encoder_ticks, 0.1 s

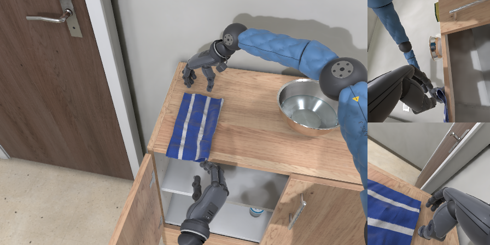R joints -45 126 40 53 131 -47 -22, 699 -563 837, -4 -1 -100, 100 8 -4, 51, tips 17 13 124, 27 81 125, 6 81 125, -16 81 121. L joints 71 1 -79 91 -20 -9 17, 524 -277 829, 69 -68 -25, 49 70 -51, 21, tips 17 -28 123, 25 -65 124, 6 -66 124, -14 -66 121. Torso joints 156. Camera 339 95 1513, 36 -55 -75, -85 -52 -2
1535,3480,2500,2646,3544,1511,1800,51,17,13,124,27,81,125,6,81,125,-16,81,121,2853,2055,1147,3079,1821,1947,2245,21,17,-28,123,25,-65,124,6,-66,124,-14,-66,121,156

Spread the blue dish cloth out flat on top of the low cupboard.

1540,3476,2494,2649,3538,1519,1815,52,17,13,124,27,81,125,6,81,125,-15,81,121,2852,2055,1147,3079,1821,1947,2245,21,17,-27,124,25,-65,124,6,-66,124,-14,-66,121,156
